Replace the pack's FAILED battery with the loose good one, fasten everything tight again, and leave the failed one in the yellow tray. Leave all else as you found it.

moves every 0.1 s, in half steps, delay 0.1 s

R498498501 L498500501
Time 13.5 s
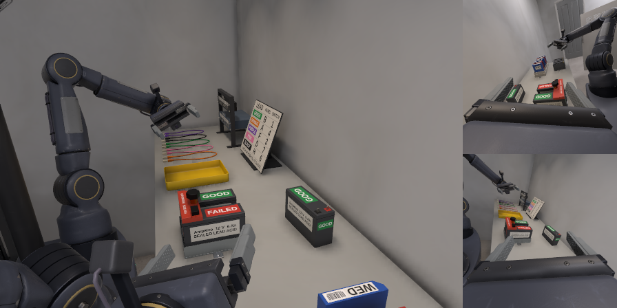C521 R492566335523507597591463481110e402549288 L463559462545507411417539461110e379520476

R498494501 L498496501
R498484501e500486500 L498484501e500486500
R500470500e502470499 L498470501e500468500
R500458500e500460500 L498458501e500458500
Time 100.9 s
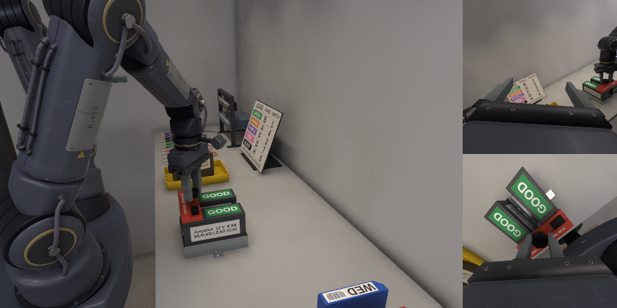C521 R475594418500600500440500420031e460492355 L419523513599507487486539409110e372485451

R498504496501608502500
R498504496500610500500
R498504496500612500500
R498504496501610502500
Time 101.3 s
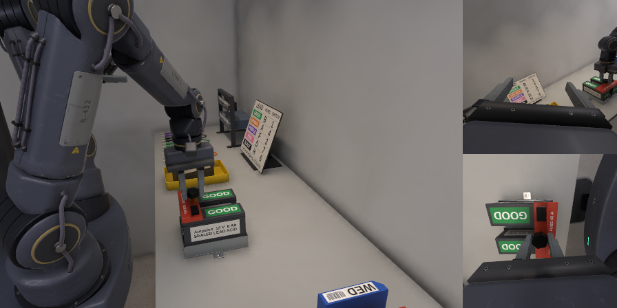C521 R474594418500600501400500499031e456490357 L419523513599507487486539409110e372485451

R498504496500612500500
R498504496500610500500
R498504496501612502500
R498504496501610502500
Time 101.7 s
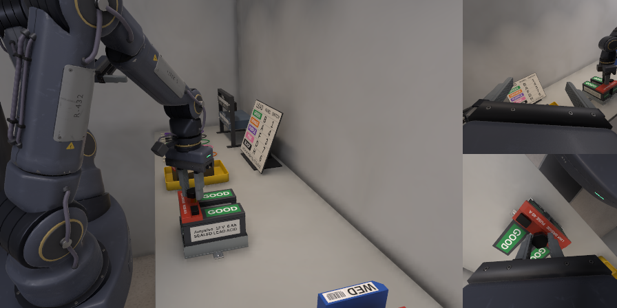C521 R474594418500600500424500565031e452488359 L419523513599507487486539409110e372485451

R498504496500612500500
R498504496500612500500
R498504496501610502500e473494521
R498506496501610502500
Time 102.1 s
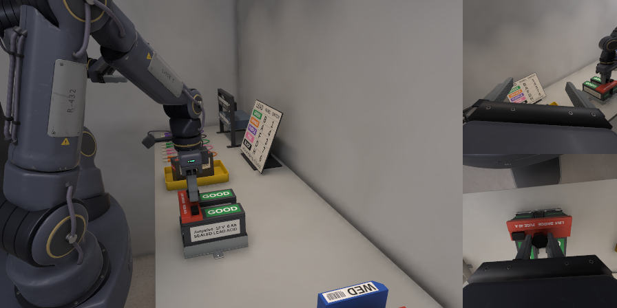C521 R474594418500600500497500600031e447487363 L419523513599507487486539409110e372485451

R498506496500610500500
R498506496500610500500
R498506496501612502500
R498506496500612500500
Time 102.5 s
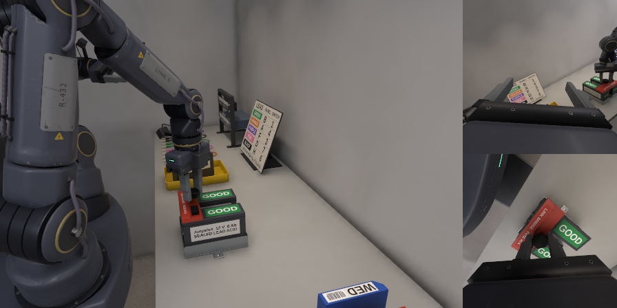C521 R474594418500600500571500571031e441486367 L419523513599507487486539409110e372485451

R498506496500610500500
R498506496500610500500
R498506496500610500500
R498506496500612500500
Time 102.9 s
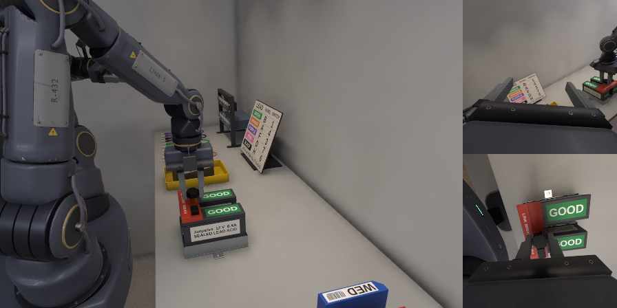C521 R474594418500600500600500496031e435486372 L419523513599507487486539409110e372485451

R498506496500602500514e456506541
R498506496500564500500
R498506496500524500500
hold
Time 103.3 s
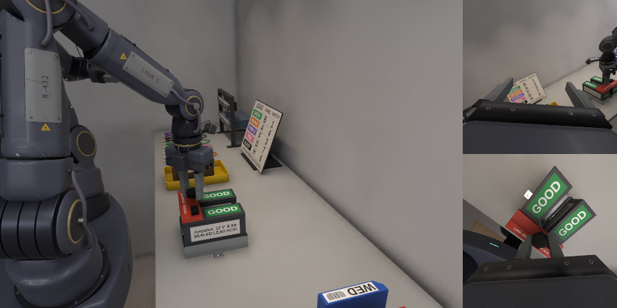C521 R474595418500600500586500449035e429487378 L419523513599507487486539409110e372485451

hold
hold
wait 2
R501498497502456499500
R501498497502410499500
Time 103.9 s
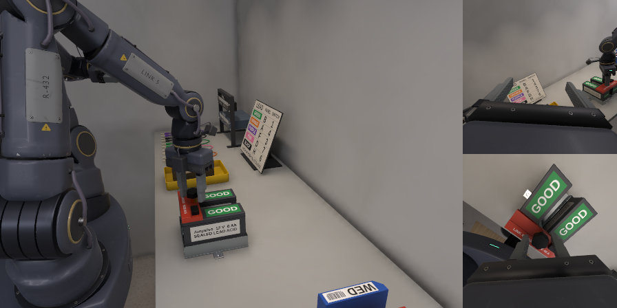C521 R474595418500600500588500453045e430487377 L419523513599507487486539409110e372485451

R501498497500392500500
R499498498500390500500
R499498498500392500500
R499500498500390500500
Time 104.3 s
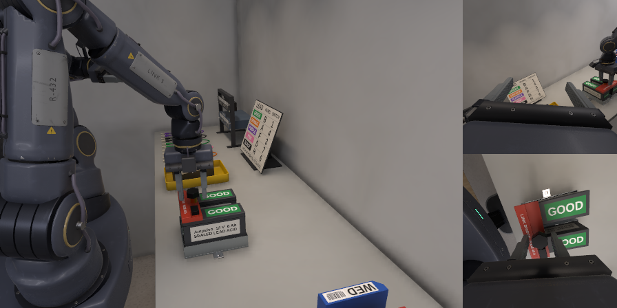C521 R474595418500600500595500531045e437486370 L419523513599507487486539409110e372485451

R499500498500392500500
R499498498500394500500
R499498498500390500500
R501498497502390499500
